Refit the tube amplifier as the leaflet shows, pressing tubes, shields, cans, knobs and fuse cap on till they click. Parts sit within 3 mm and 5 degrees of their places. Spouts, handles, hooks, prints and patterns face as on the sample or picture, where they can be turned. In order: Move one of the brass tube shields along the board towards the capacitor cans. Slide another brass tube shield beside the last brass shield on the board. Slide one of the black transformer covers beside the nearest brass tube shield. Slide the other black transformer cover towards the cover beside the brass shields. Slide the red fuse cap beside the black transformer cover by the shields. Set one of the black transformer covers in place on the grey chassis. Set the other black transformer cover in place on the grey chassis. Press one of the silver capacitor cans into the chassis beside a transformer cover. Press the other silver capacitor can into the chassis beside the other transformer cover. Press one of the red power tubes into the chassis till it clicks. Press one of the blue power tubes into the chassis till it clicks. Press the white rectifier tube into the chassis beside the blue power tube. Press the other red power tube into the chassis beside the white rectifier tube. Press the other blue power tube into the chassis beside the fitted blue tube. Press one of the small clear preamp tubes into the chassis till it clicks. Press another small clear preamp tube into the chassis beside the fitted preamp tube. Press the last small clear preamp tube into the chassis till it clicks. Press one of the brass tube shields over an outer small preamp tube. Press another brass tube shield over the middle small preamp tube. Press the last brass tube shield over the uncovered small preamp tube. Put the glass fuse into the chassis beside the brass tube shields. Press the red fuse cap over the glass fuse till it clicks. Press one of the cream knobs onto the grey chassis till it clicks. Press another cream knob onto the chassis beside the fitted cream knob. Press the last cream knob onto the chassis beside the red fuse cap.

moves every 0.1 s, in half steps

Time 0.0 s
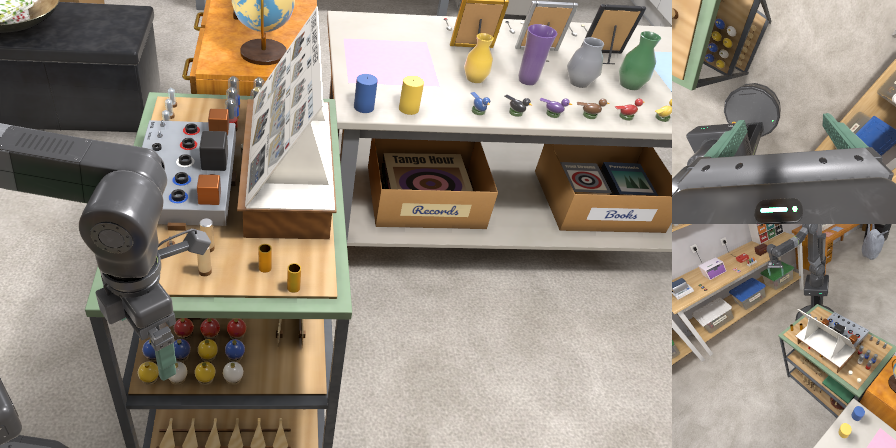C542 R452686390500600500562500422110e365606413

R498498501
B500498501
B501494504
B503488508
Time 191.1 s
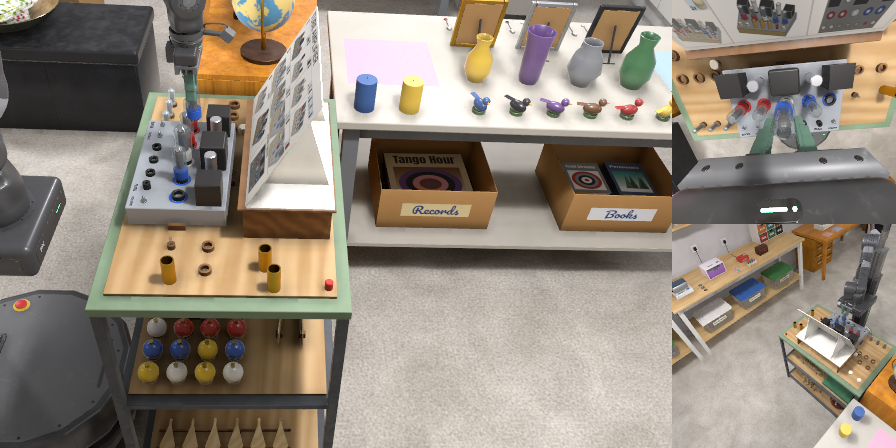C542 R436702569500600500505500400029e354607542

R481478394
R481480394
R482496398
R482518407
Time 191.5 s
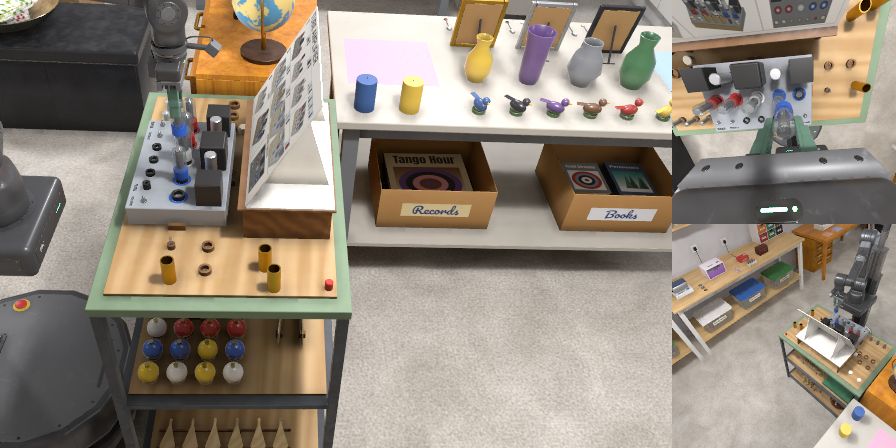C542 R432699546500600500505500400029e347605535

R488554437
R494586469
R499602489
R499596498
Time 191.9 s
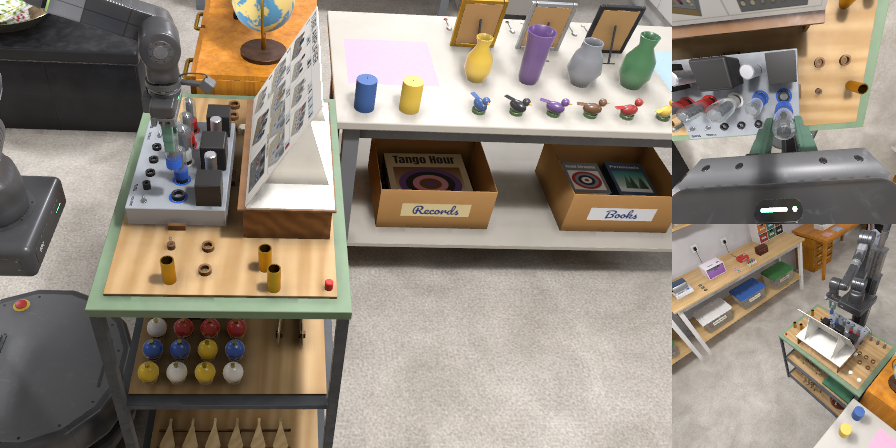C542 R430715537500600500505500400029e352606535

R498574501
R498550501
R499524498
hold
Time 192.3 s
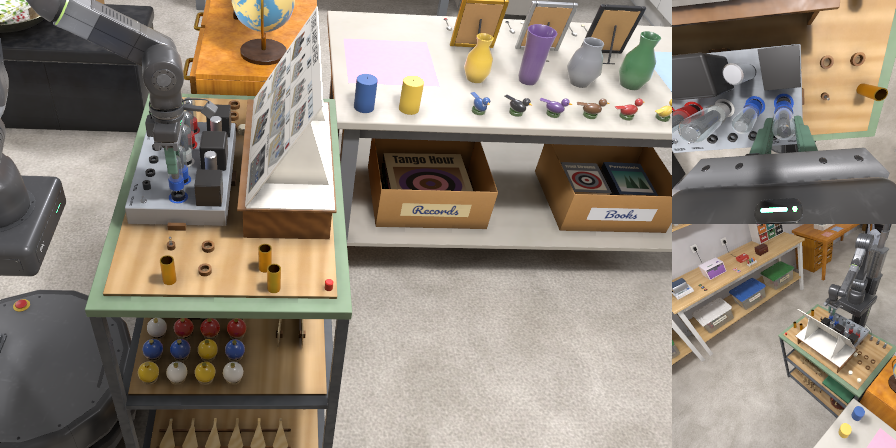C542 R430727538500600500505500400029e359608537

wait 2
R498498501
hold
R499498503
hold
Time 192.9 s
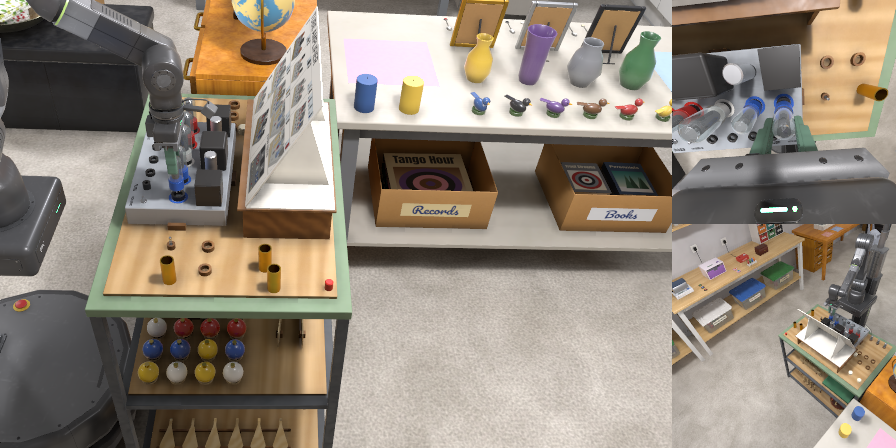C542 R430727538500600500505500400029e359608537

hold
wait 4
R499508498
R499516498501500502500
R499520498
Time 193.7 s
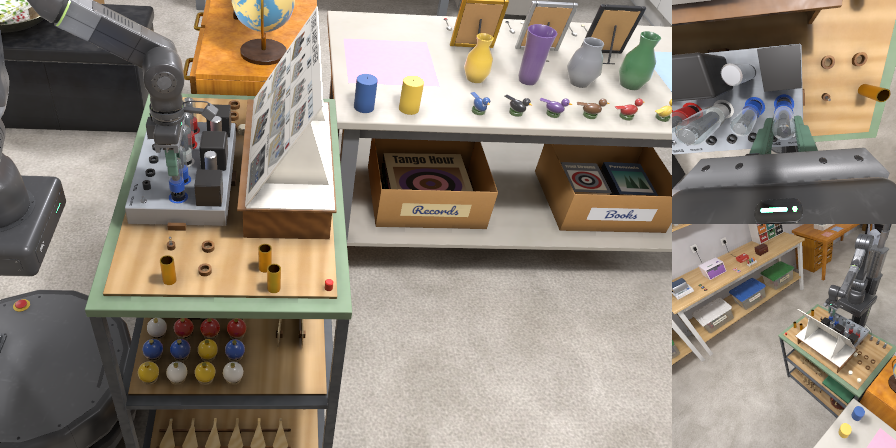C542 R430728538500600500505500400029e361609537

R499520498
R497520499
R498520501
R498522501
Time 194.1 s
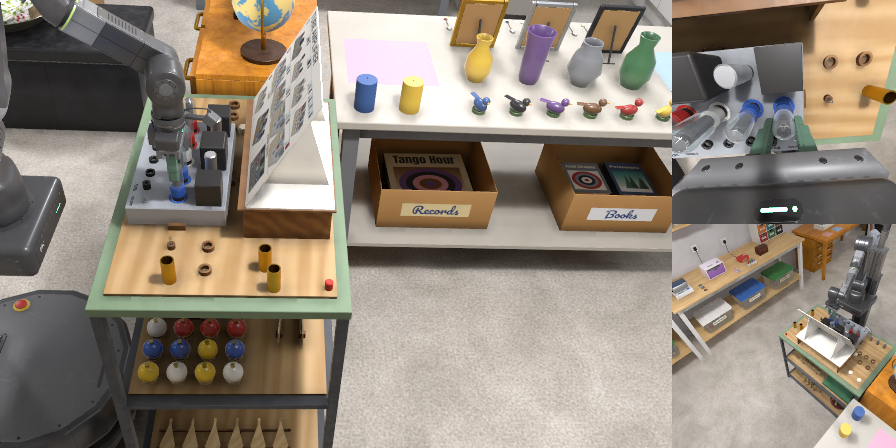C542 R430732537500600500505500400029e363609538

R497528499
R497530499
hold
hold
R497516499
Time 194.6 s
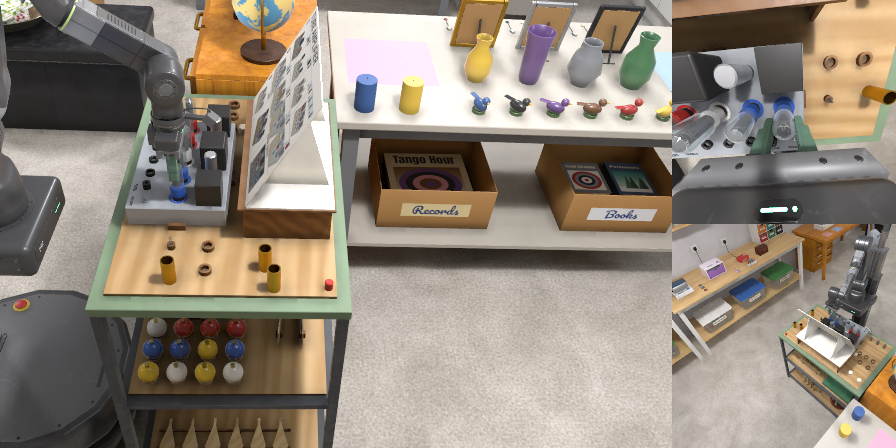C542 R430732537500600500505500400029e364610538

R498502501500500500510
R497500499500500500508
hold
hold
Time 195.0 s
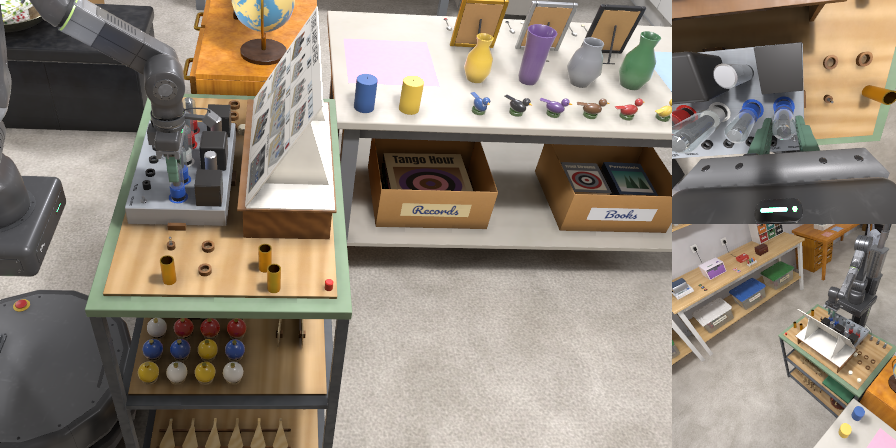C542 R430732537500600500505500400032e363610537

hold
hold
hold
hold
R498478501
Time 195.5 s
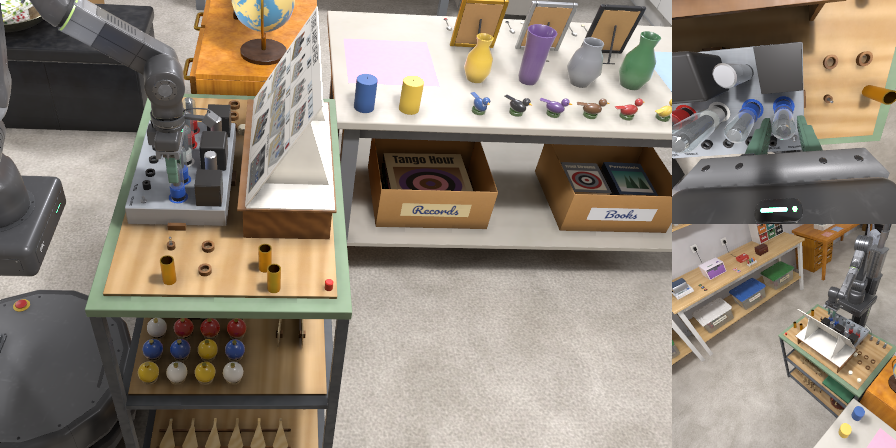C542 R430732537500600500505500400037e363609537

R498452501
R499422503
R498408510
R489420541
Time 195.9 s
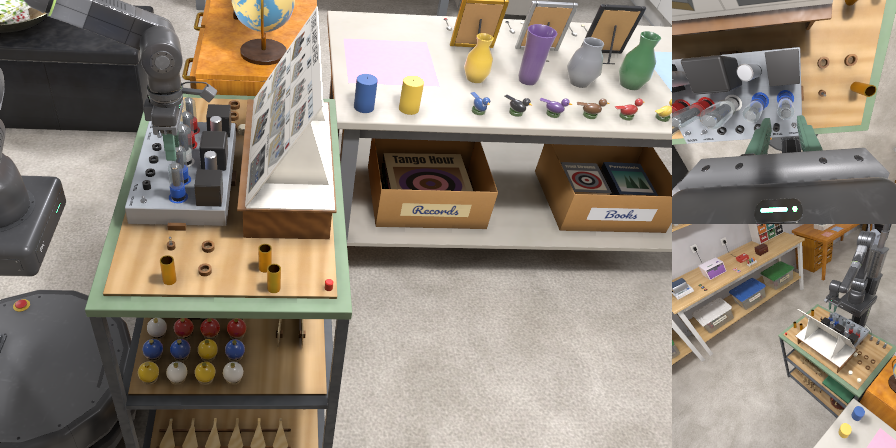C542 R430717538500600500505500400037e354607535

R482450573
R478486597
R475512605
R475526610
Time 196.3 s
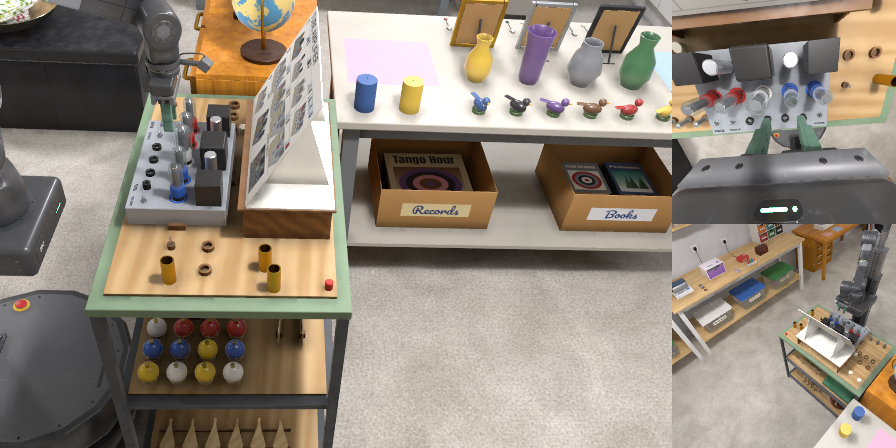C542 R425713560500600499505499400037e349606538

R475528610501500502493
R475528610
R474528608502500499500
R474528608
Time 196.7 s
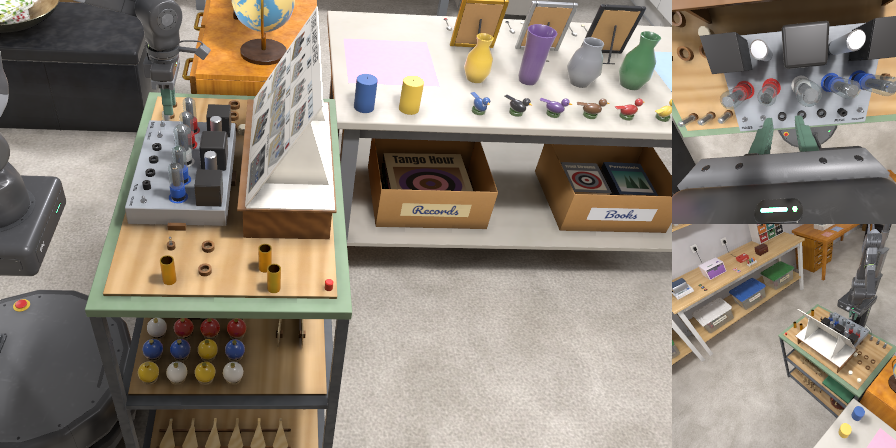C542 R420719583500600499505499400030e352608547

R477526609
R477528609
R474528608
R474528608
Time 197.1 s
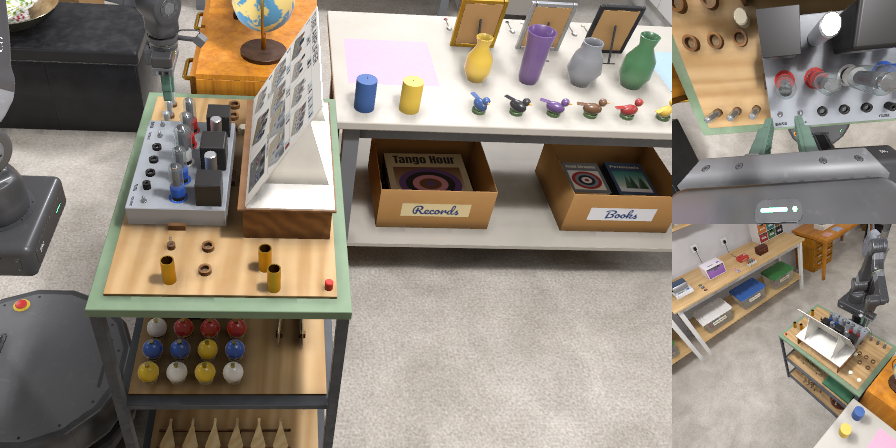C542 R415724603500600499505499400030e355611559

R477526609
R477526609
R476526607
R476526607
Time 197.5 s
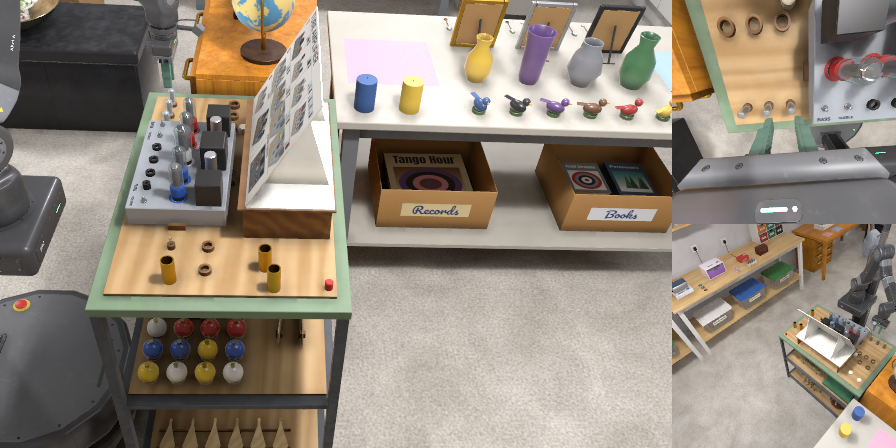C542 R410730627500600499505499400030e357617573

R475528605
R477540595
R481550580
R489552547
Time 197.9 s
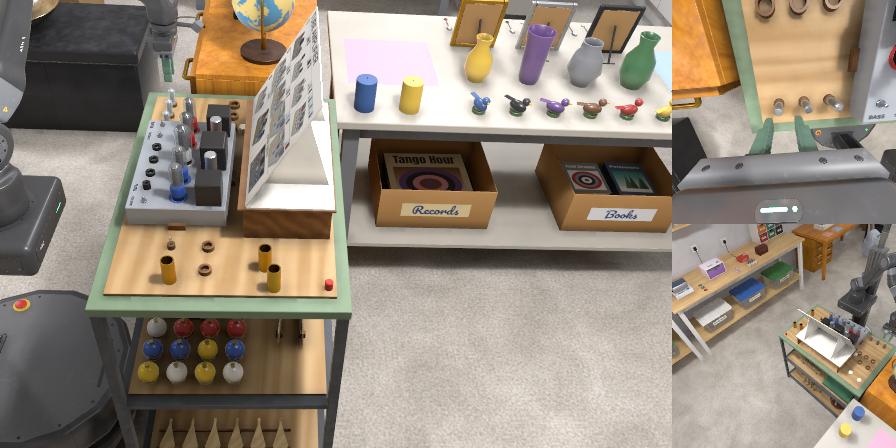C542 R405740649500600499506499400030e358626588

R495544518
R500524500
R499508498
hold
hold
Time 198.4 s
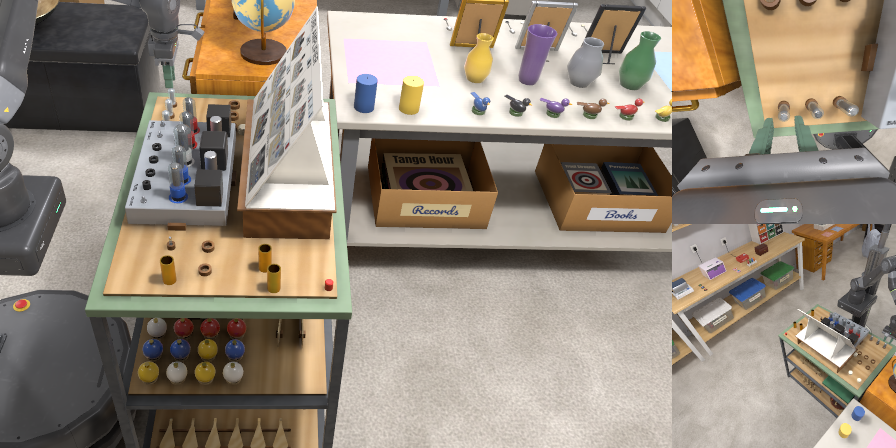C542 R405744650500600500505500400030e359629592

hold
hold
R500498496
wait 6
R499508498
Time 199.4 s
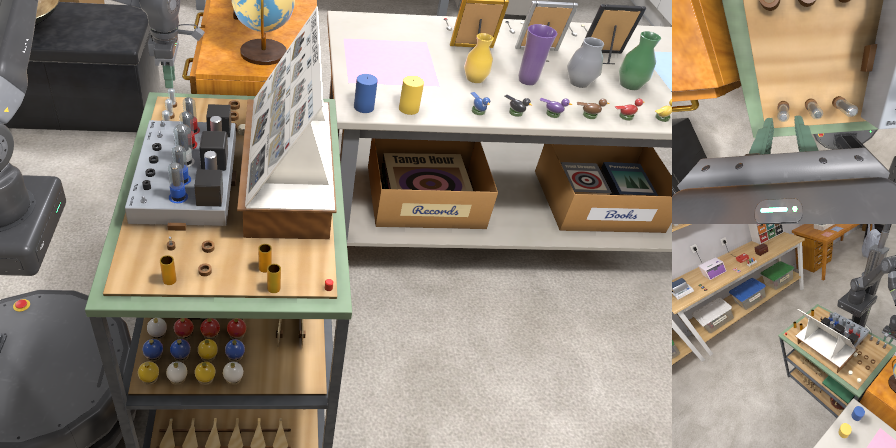C542 R405745650500600500505500400030e359629592

R499520498
R497530499
R497532499
R499530498
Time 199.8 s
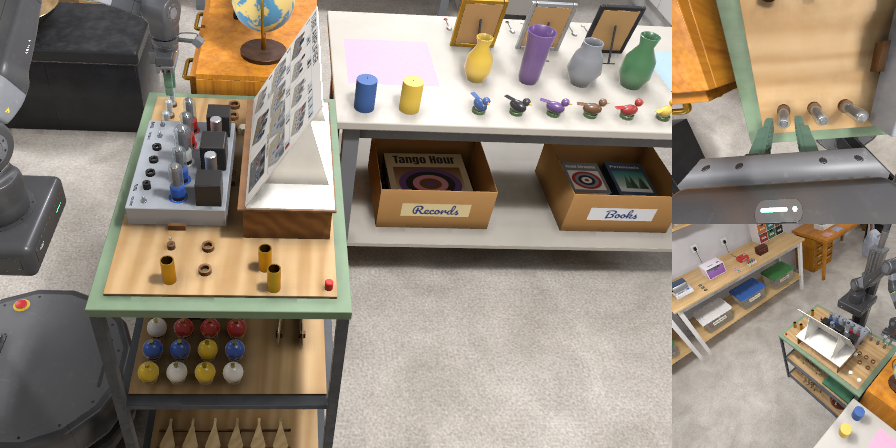C542 R405751650500600500505500400030e361632594

R499522498
R499512498
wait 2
R499498498500500500478
hold
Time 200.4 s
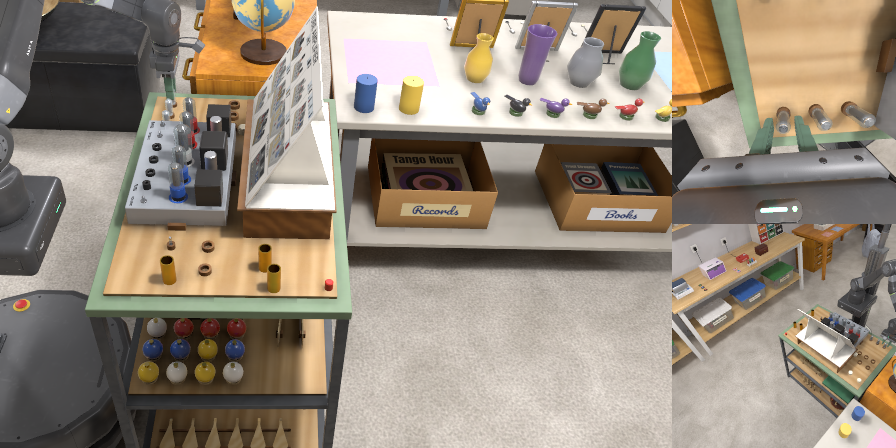C542 R405753650500600500505500400030e361633596

hold
hold
hold
hold
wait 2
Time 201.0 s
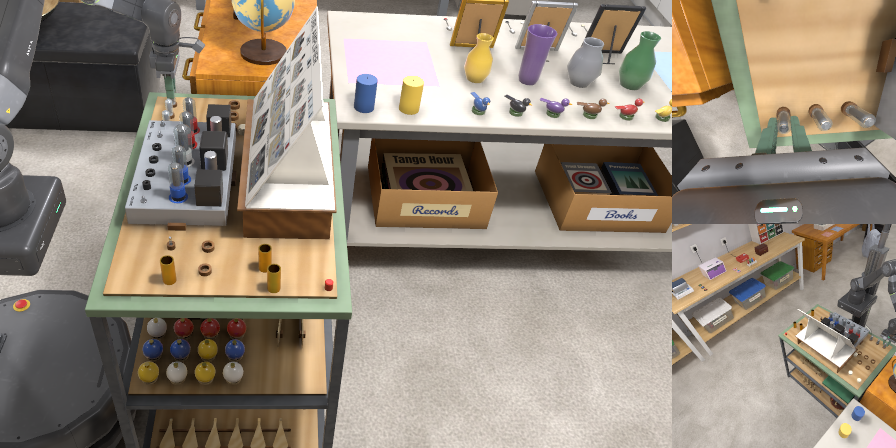C542 R405753650500600500505500400018e361633596

R499480498
R500458496
R501432484
R502420466
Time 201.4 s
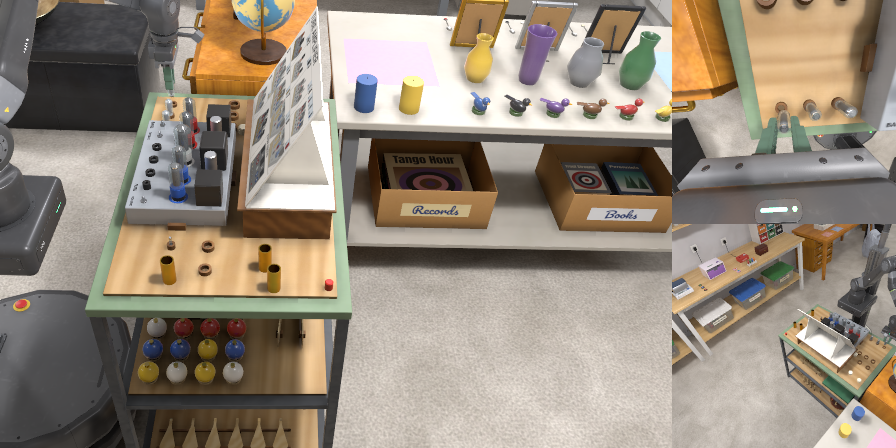C542 R405743648500600500506500400018e360629592

R503432437
R504456412
R505474398
R505482394
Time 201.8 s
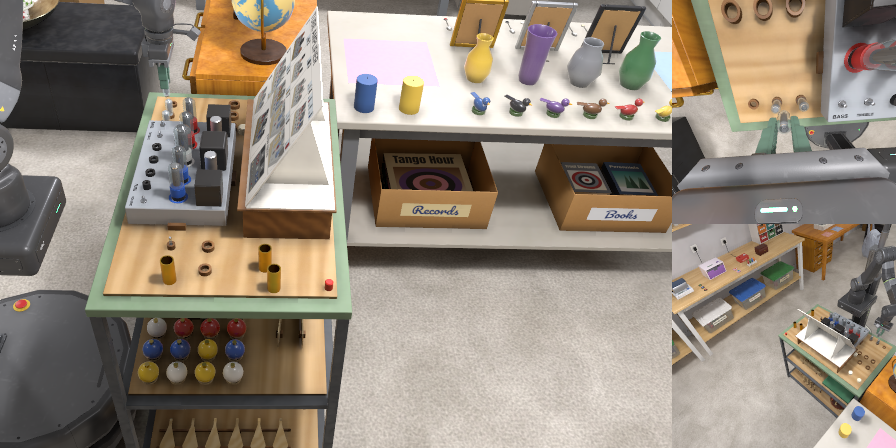C542 R406735630500600500506500400018e357619578

R506486391
R506488393
R506486393
R506486393
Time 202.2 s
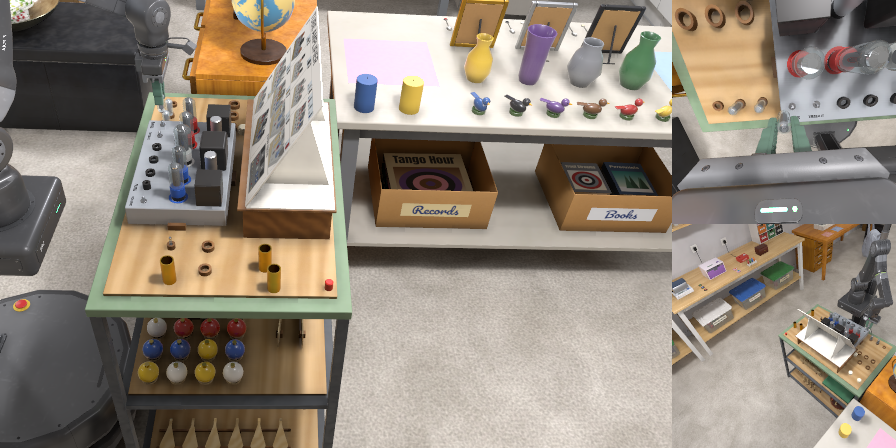C542 R408732607500600500506501400018e355613564

R506486391
R504486392
R506486393
R507488395
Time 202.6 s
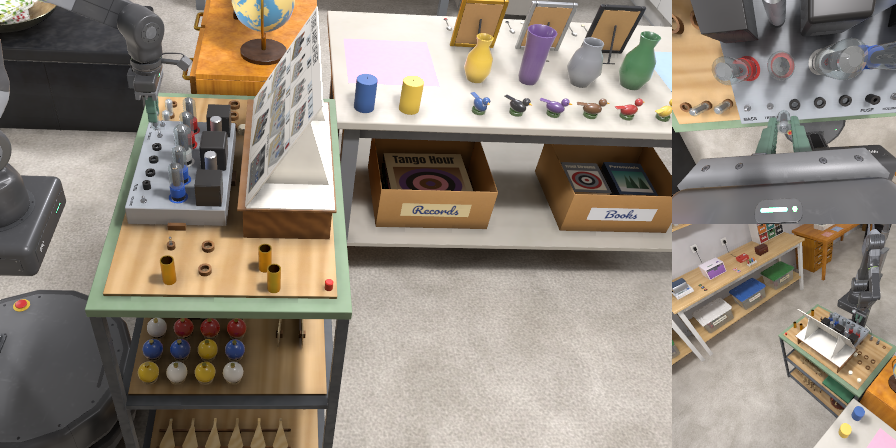C542 R409730587500600501506501400018e351608551

R505500400
R505512413
R503526445
R502532477
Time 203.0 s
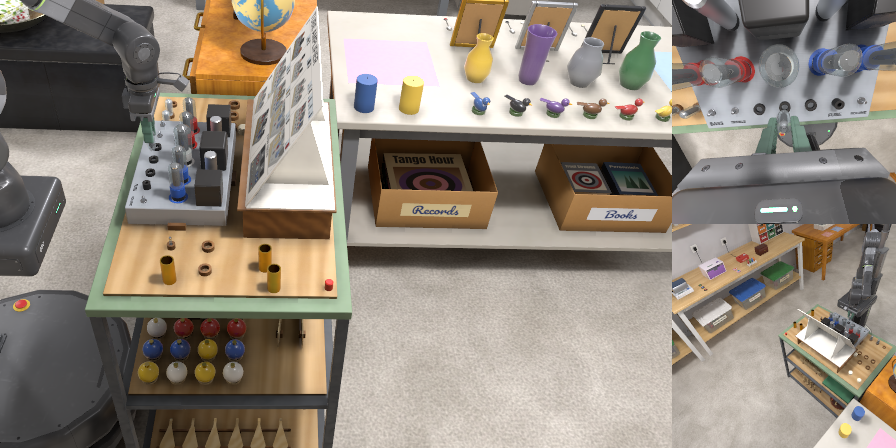C542 R410733569500600500505500400018e350607545

R499524494
hold
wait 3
R500500500
hold
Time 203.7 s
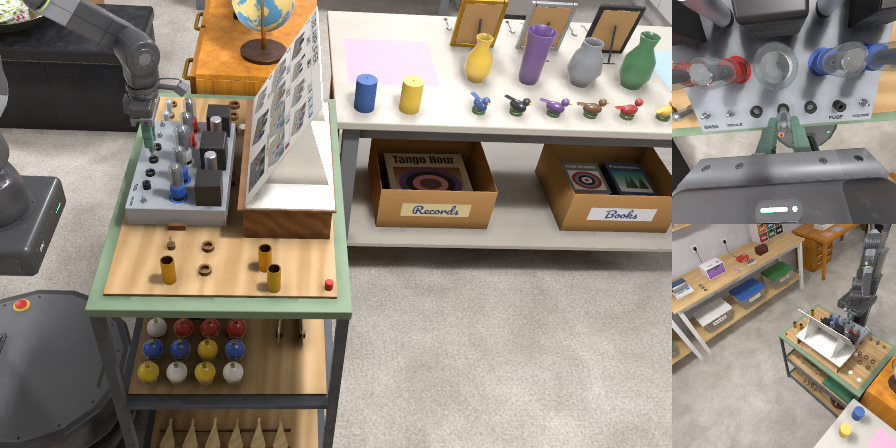C542 R410735569500600500506500400018e352608546

R500500500
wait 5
R500506500
R500514500
R500518500
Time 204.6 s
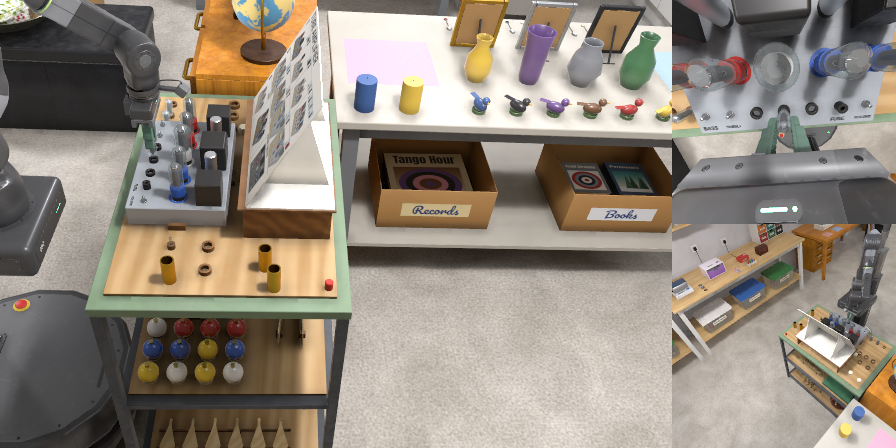C542 R410736569500600500505500400018e354608547

R500518500
R499518498502500499500
R499520498
R499522498
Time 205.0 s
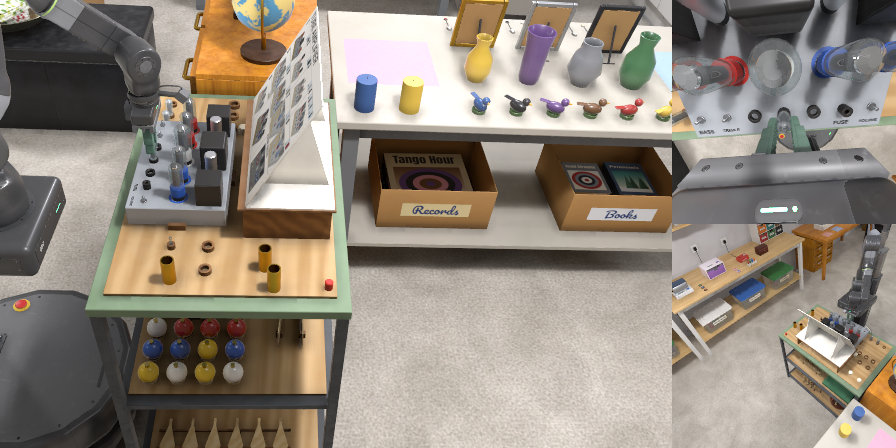C542 R410739569500600500505500400018e356609548

R500526500
R500528500
hold
hold
R500514500
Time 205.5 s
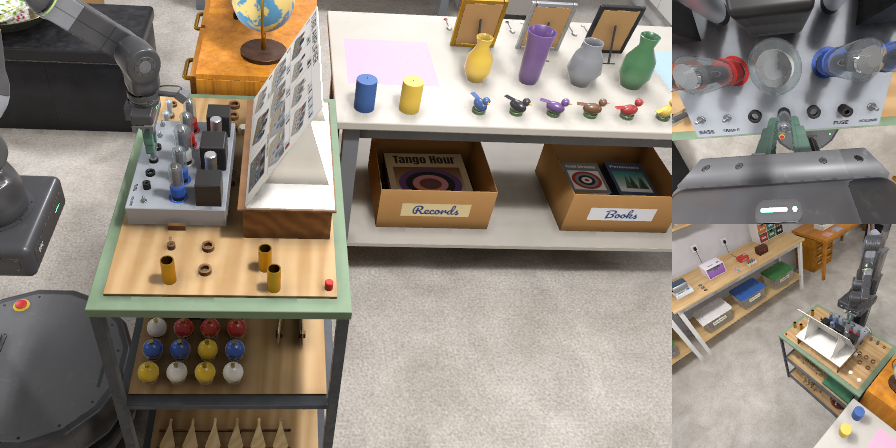C542 R410739569501600501506501400018e356609549

R500504500500500500510
R500500500500500500508
hold
hold
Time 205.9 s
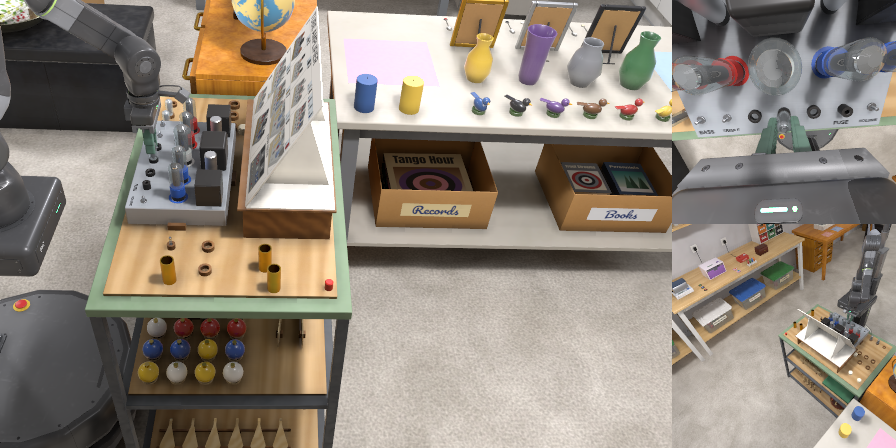C542 R410739569501600500506500400018e355609548

hold
hold
hold
hold
R499478498
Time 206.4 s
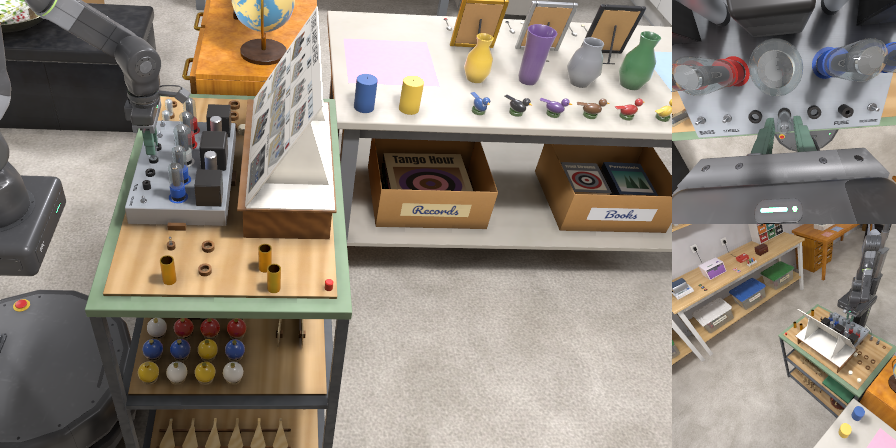C542 R410740569501600501506500400026e355609548

R499456503
R497438526
R495440554
R492468581
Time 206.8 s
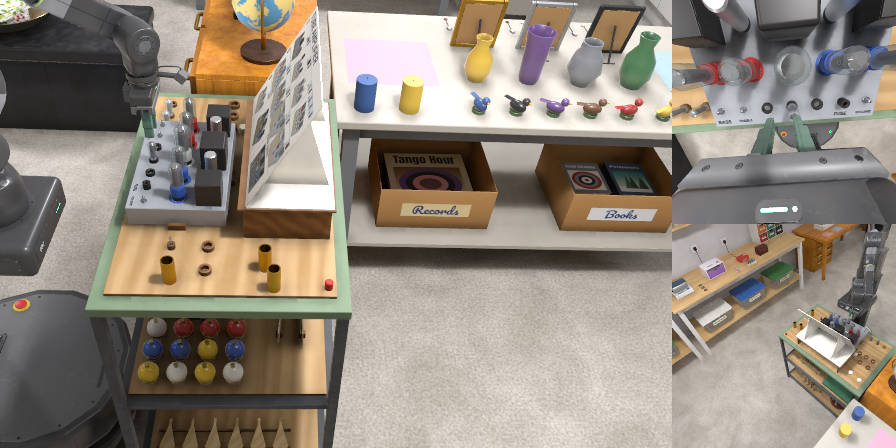C542 R410728575501600501505500400026e349607545

R493504601501500502503
R493524610
R493528612500500500500
R493526610
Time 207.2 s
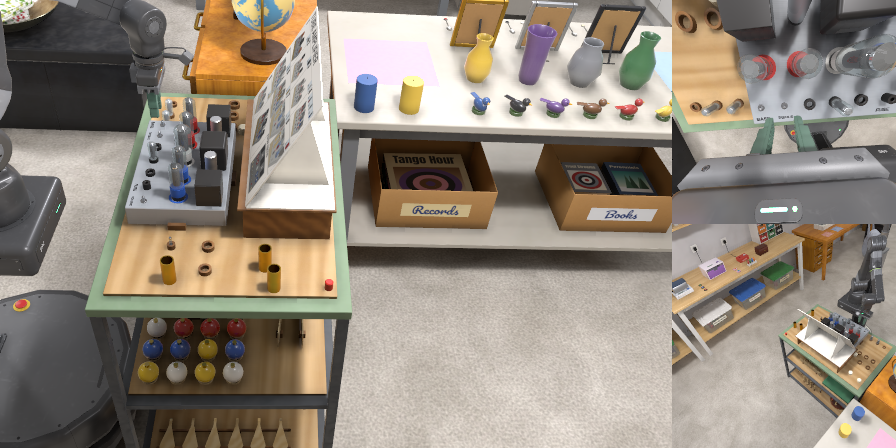C542 R408731597500600500505500400029e353610557

R493526610
R493528610
R493528610
R493526605
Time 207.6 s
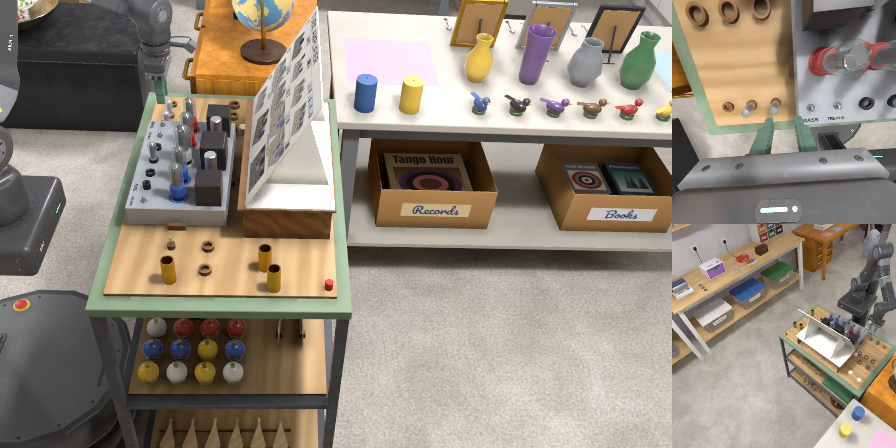C542 R407737621500600500505500400029e357617573

R493526596
R496530566
R498532534
R498520510
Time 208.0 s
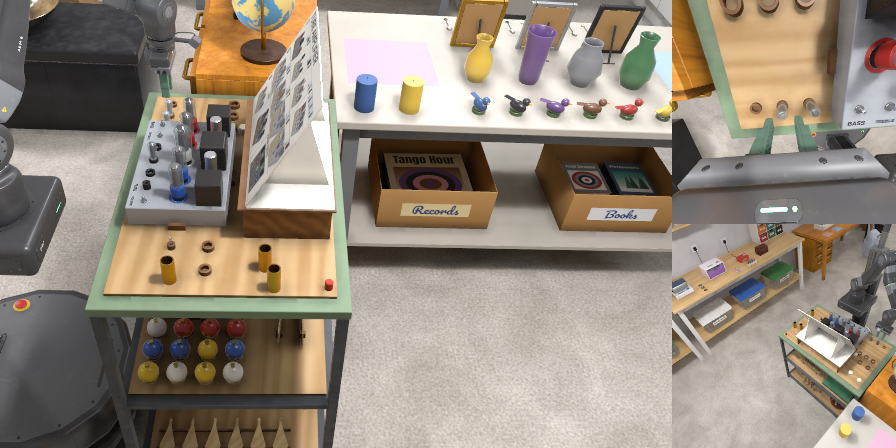C542 R406744636500600500505500400029e359624584

hold
hold
hold
hold
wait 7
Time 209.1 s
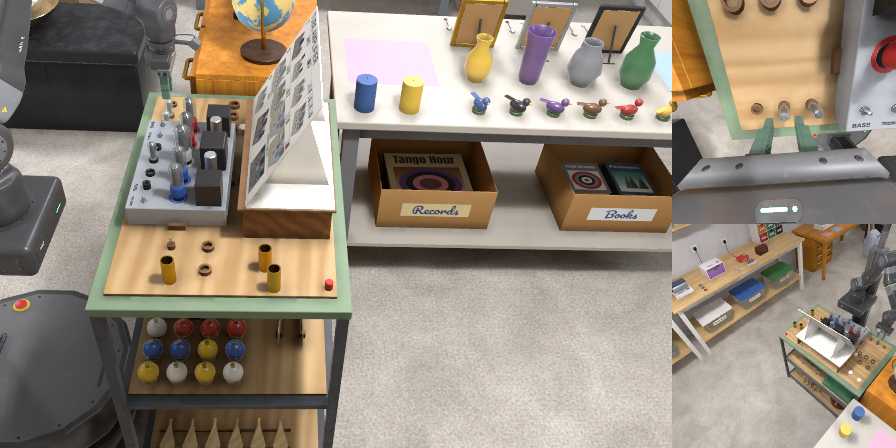C542 R406744636500600500505500400029e359624584

R498510496
R498522496
R499530498
R499532498
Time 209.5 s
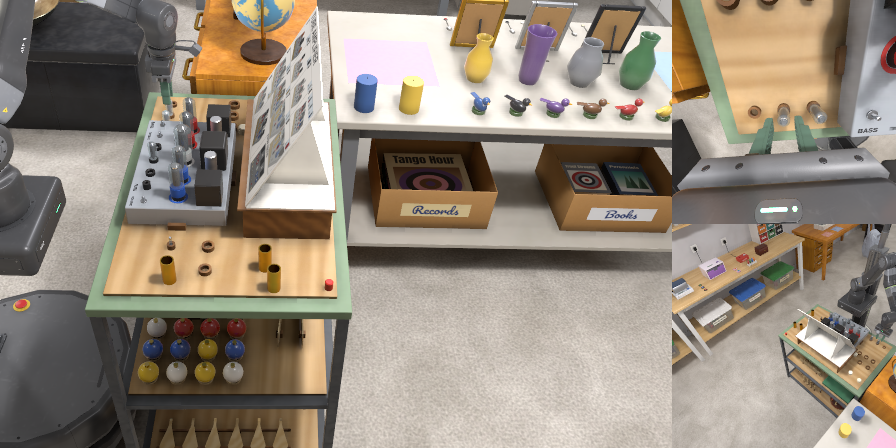C542 R406749636500600500505500400029e360626586

R499528498
R498522496
R499512498
hold
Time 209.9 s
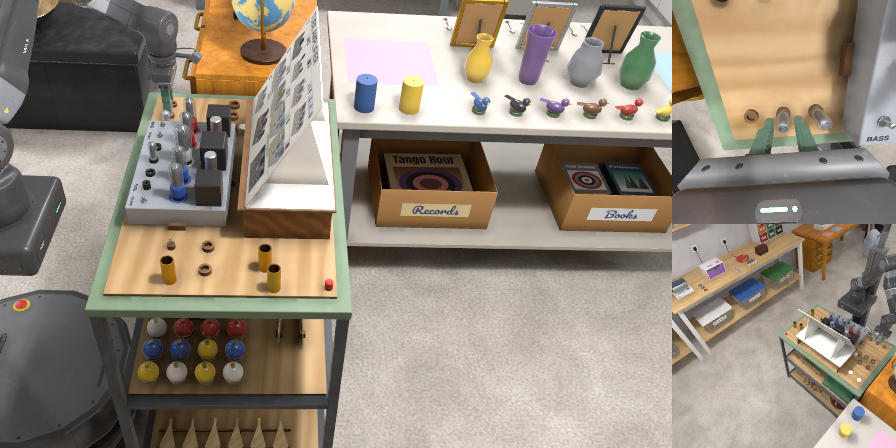C542 R406754636500600500505500400029e362628589

hold
R499498498500500500478
hold
hold
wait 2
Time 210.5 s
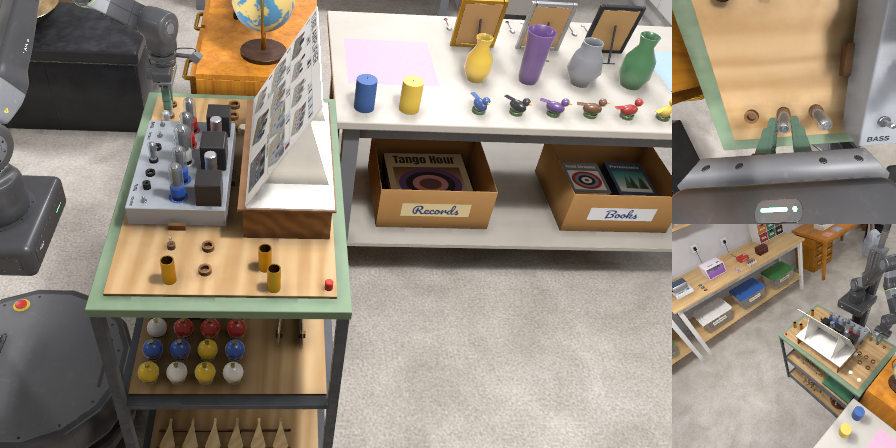C542 R406754636500600500505500400018e362628589

hold
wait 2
R499480498
R499460494
R499436480
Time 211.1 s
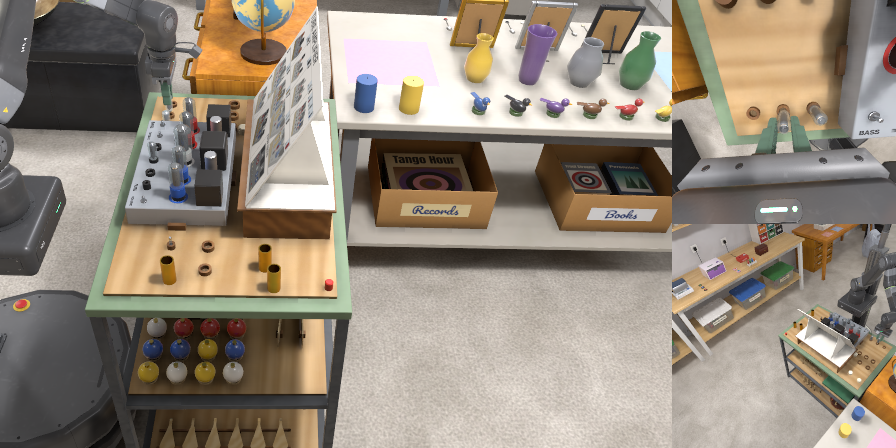C542 R406748635500600500506500400018e361626587

R500426462
R503434437
R506452415
R506464402
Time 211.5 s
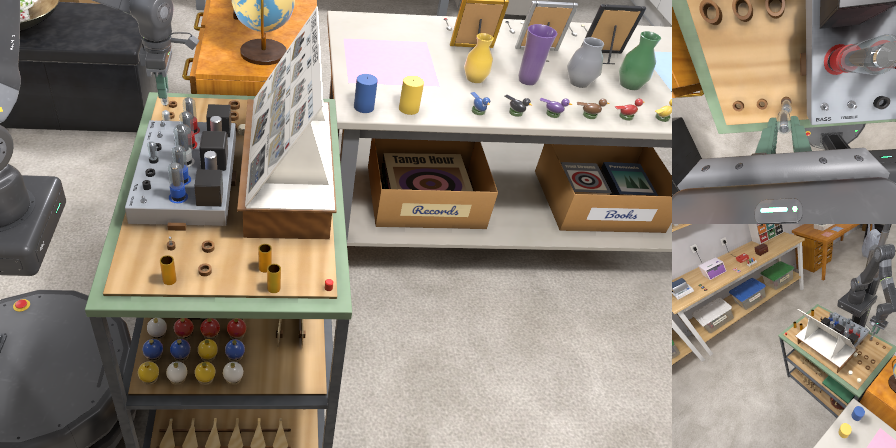C542 R407736621500600501506501400018e357617574

R506468397
R506472397
R505474398
R505474400
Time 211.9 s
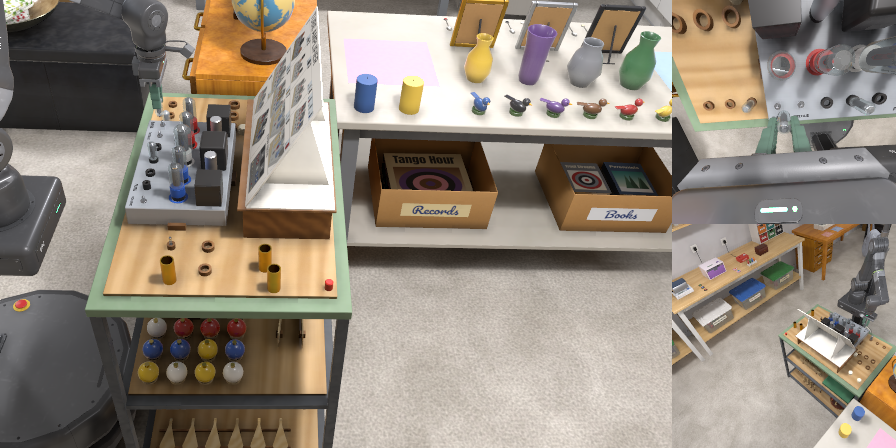C542 R408730600500600501506501400018e353611559

R505476400
R505498409
R504524425
R503538454
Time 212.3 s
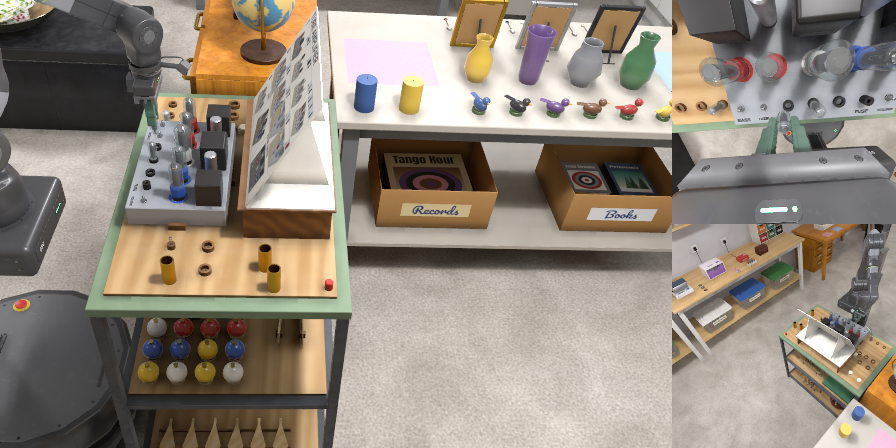C542 R409731582500600501505501400018e351608549

R502536481
R500522496
hold
hold
hold
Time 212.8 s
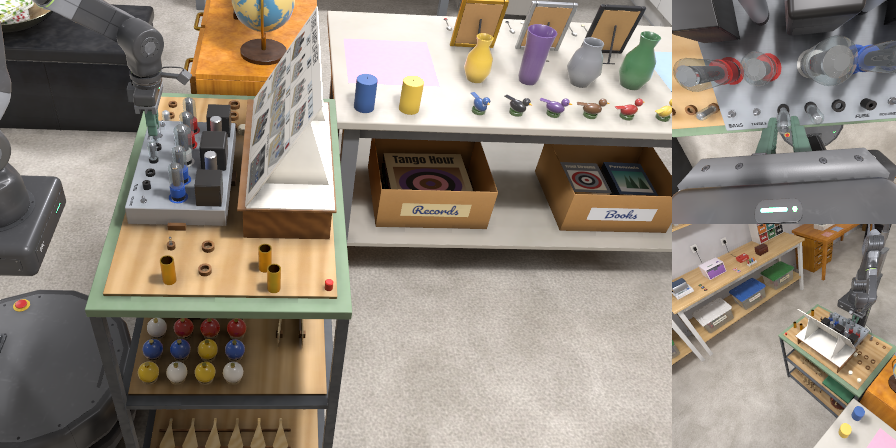C542 R409735581500600500505500400018e353609551

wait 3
R500506500
R500514500
R500518500
R499518498
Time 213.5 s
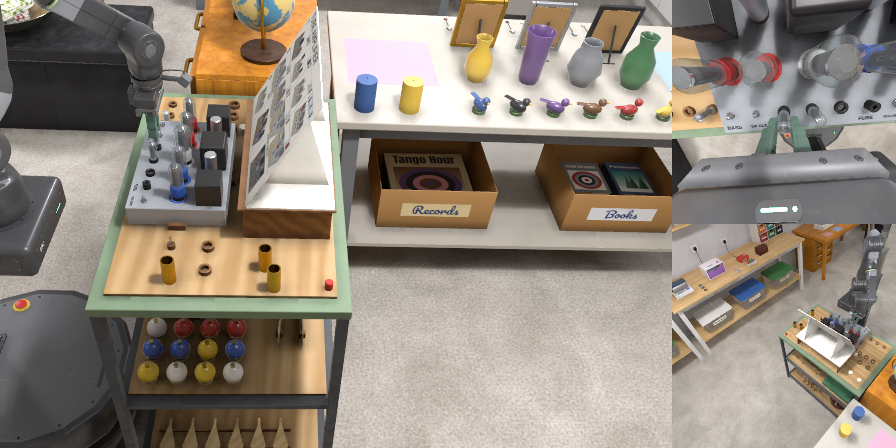C542 R410738582500600500505500400018e355610553

R499518498
R499518498
R499522498
R499528498
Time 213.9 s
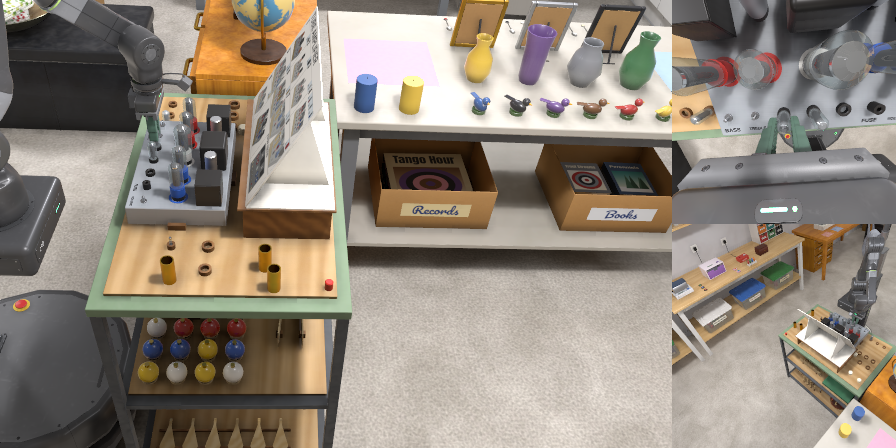C542 R409740582501600500506500400019e356610554

R499528498
hold
hold
R499514498
R499504498499500503510
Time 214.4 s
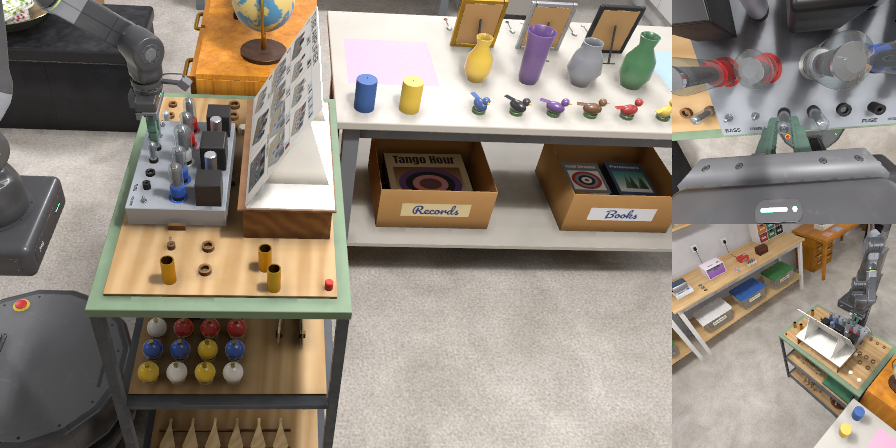C542 R409740582501600500506500400018e356610554

R499500498499500503508
hold
hold
hold
